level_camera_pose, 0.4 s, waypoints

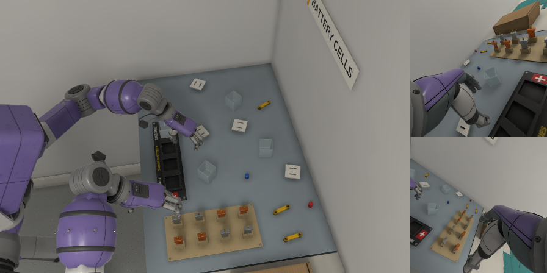R -165 889 413, 0 100 0, 99 0 10, 96, tips 15 -12 123, 21 106 124, 4 106 125, -13 107 122. L -109 1086 744, 1 100 1, -95 1 30, 64, tips 15 -7 124, 24 -86 125, 6 -86 125, -10 -40 66. Base. Camera 1179, -3 82 58, 100 4 0
R459722353500600500599500510096t500500500i500500500m500500500r500500500 L473771436501600501405501530064t500500500i500500500m500500500r500500500 B500500500

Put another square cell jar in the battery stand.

L490774415500600500423500564064
